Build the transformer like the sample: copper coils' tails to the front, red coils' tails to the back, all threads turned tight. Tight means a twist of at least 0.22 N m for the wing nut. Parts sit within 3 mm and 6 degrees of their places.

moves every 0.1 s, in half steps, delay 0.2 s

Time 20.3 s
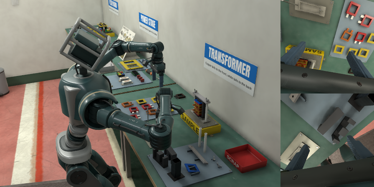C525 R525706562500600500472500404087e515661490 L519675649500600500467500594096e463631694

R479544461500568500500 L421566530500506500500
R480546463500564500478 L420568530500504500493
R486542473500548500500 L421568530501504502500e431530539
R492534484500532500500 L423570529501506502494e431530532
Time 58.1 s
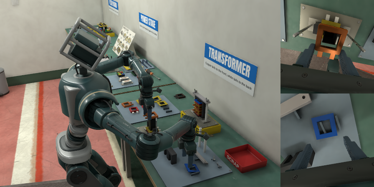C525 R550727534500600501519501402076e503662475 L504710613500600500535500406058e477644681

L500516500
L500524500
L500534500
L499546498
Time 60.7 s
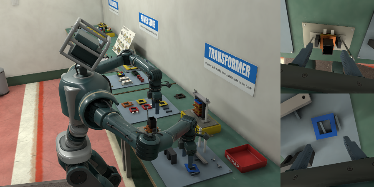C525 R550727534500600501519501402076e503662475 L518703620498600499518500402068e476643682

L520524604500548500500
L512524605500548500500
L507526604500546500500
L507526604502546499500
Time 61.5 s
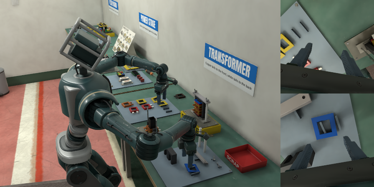C525 R550727534500600501519501402076e503662475 L527713665499600501450500414071e462651699

L507526602500546500500
L506530600502546499500
L508534595502544499500
L507536585500540500503
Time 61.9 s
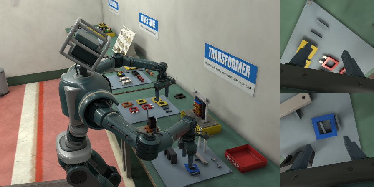C525 R550727534500600501519501402076e503662475 L529719688499600500423499436074e457655703

L506534560500530500500
L502530533502520499500
L500516513
hold
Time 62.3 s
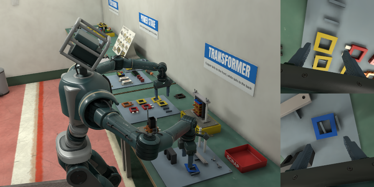C525 R550727534500600501519501402076e503662475 L531726706499600500408499461077e457659703

hold
L500500500
hold
L500506500
L500518500498500501500
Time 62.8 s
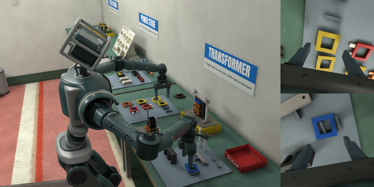C525 R550727534500600501519501402076e503662475 L531728708500600501406500465077e457660703

L501530497
L501538497
L500538500
L500530500
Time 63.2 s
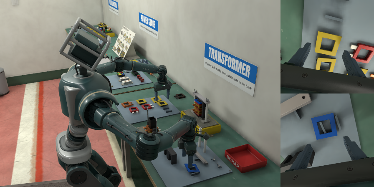C525 R550727534500600501519501402076e503662475 L531732708500600500406500465077e458662702

L499518498
L500506500
hold
L500500500498500501474
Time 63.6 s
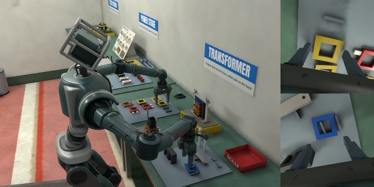C525 R550727534500600501519501402076e503662475 L531739708499600500406500465077e459665701

hold
hold
hold
hold
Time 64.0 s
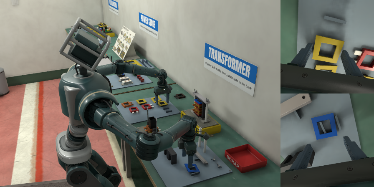C525 R550727534500600501519501402076e503662475 L531739708499600500406499465065e459665701

hold
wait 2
L500480500
L500460496e494470507
L501452468e490468508
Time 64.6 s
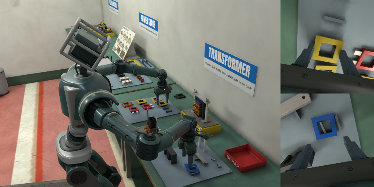C525 R550727534500600501519501402076e503662475 L531739707499600499406499465061e459665701

L500454438e496474506
L501460416
L501464406500500500500
L499468402
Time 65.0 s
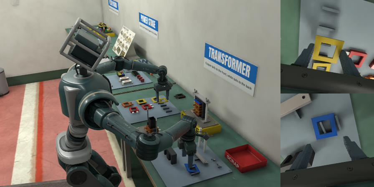C525 R550727534500600501519501402076e503663475 L531728698500600500406499465061e458659703

L500470399
L501472401
L501472401
L500472399
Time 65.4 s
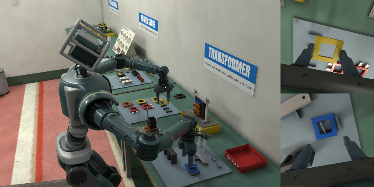C525 R550727534500600501519501402076e503663475 L531721676500600500406500465061e460655701

L501472401
L501472401
L499472400
L490474399
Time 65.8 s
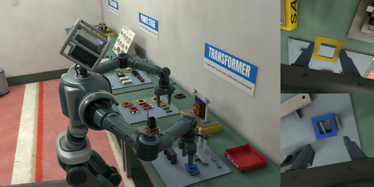C525 R550727534500600501519501402076e503663475 L531715654499600500406499465061e467653695

L482478400
L468484405e525482465
L454492413
L440502426
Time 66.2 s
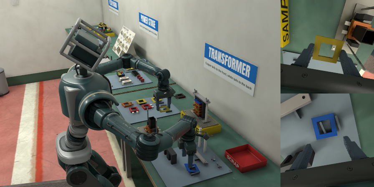C525 R550727534500600501519501402076e503663475 L527710632499600500406499465061e475650686

L435508441
L445508463
L463506480
L480504493
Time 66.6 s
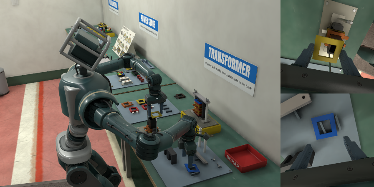C525 R550727534500600501519501402076e503662475 L514710617500600500406500465061e477648681

L495502498
hold
hold
L500508500
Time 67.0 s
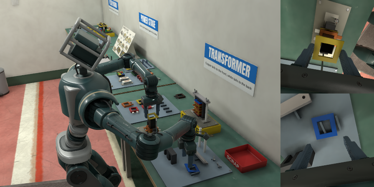C525 R550727534500600501519501402076e503662475 L510711615499600500406499465061e477648681

L501516497
L501518497498500501500
L500520500
L499532503
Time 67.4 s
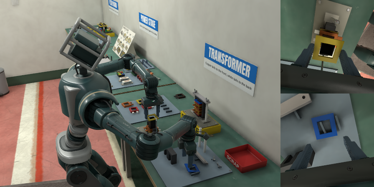C525 R550727534500600501519501402076e503662475 L510713615499600500406499465061e478649681

L500548500
L502552499
L500548500
L500536500
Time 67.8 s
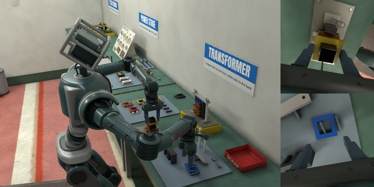C525 R550727534500600501519501402076e503662475 L511721615499600499406498465061e478653681

L500522500500500500510
L500510500
hold
hold
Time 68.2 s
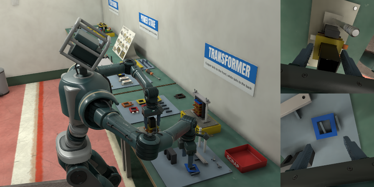C525 R550727534500600501519501402076e503662475 L511728615499600499406498465070e478658681

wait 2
L500482500
L500460500
L500440500
L500426500
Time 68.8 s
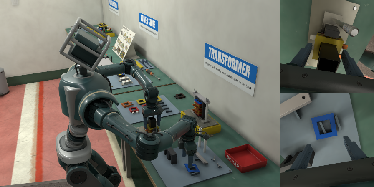C525 R550727534500600501519501402076e503662475 L510727615499600499406498465071e478657681

L498414505
L495416515500502500500e487452511
L483450545e470468535
L470492578500502500500
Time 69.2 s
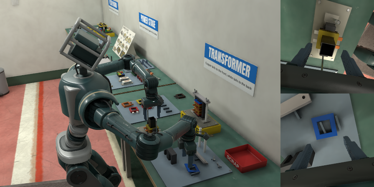C525 R550727534500600501519501402076e503662475 L510711615499600499406499465071e477649682

L464516593500504500500
L466524590
L465528588501502502500
L464528591501502502500
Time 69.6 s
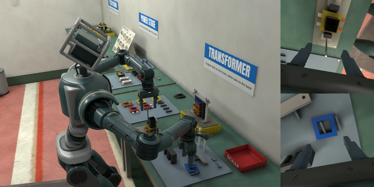C525 R550727534500600501519501402076e503662475 L505706630500600499406499467071e467646694

L466526590502502499500
L466528590502504499500
L466528590e418510537
L466526590e416506532
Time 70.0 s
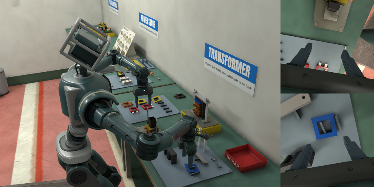C525 R550727534500600501519501402076e503662475 L497712650500600499405499468071e450650708

L466526590500502500500
L464526593500504500500
L464526591
L465528588503502501500
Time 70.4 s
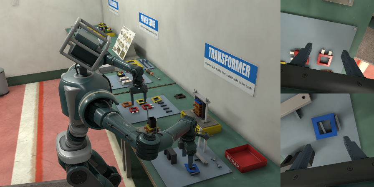C525 R550727534500600501519501402076e503662475 L490718670500600499404500471071e431653716

L468532585503502501500
L474536572500502500500
L482536548
L490530523
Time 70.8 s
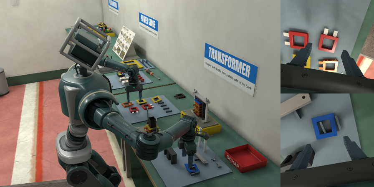C525 R550727534500600501519501402076e503662475 L482724690500600500404499473071e414656718

L497516508
L501506502
hold
hold
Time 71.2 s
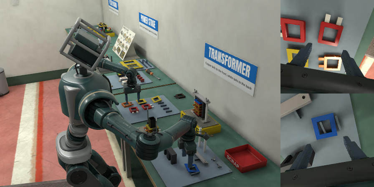C525 R550727534500600501519501402076e503662475 L479731697500600499404499473071e410657718

hold
hold
hold
L499498498
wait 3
